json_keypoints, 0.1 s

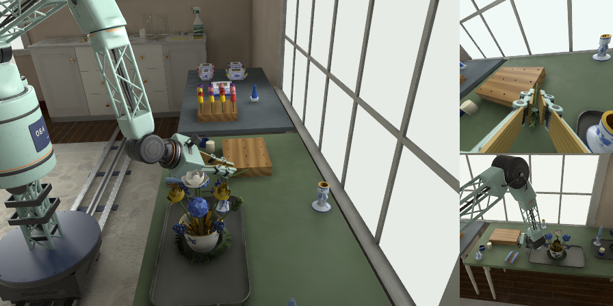R 883 -276 71, 70 48 -53, 31 -87 -38, 12. Base. Camera 849 -1296 689, 4 88 -48, 100 -6 -3
{"arm": {"points": [798.7, -333.1, 135.1, 877.9, -261.7, 77.6, 887.7, -289.7, 65.3]}, "base": [0.0, 0.0, 0.000]}

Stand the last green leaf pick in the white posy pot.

{"arm": {"points": [804.2, -327.2, 119.8, 883.9, -255.6, 63.3, 893.8, -283.6, 51.0]}, "base": [0.0, -0.2, 0.000]}
